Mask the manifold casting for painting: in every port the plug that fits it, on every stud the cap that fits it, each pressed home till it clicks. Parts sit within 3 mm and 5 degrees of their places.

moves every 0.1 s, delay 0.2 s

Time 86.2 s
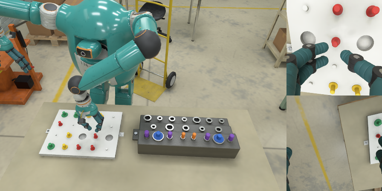C543 R355636445500600500597500477126t500425646i512574647m488574647e308588503 L444685399509599493401509506017t500518645i512483646m488484646e503590409

L501518501
L501520501
L500517500t500496500i500504500m500503500
L500513500
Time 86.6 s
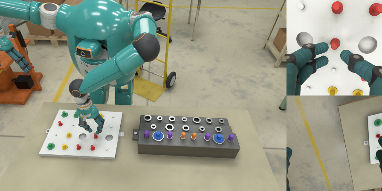C543 R355636445500600500597500477126t500425646i512574647m488574647e308588503 L444691399509599494401509506017t500518645i512483646m488484646e502594408

L500509500t500496500i500504500m500503500
L500505500t500496500i500504500m500504500
Lt500496500i500504500
Lt500496500i500505500m500504500
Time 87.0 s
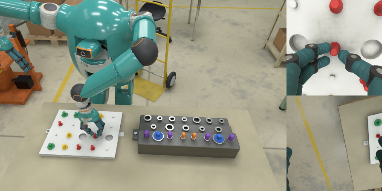C543 R355636445500600500597500477126t500425646i512574647m488574647e308588503 L444696399509599494401509506009t500513645i512488646m488487646e501597408

Lt500501500i500499500m500504501
hold
L500497500m500504500
L501493500t500497499i500504499m500502499
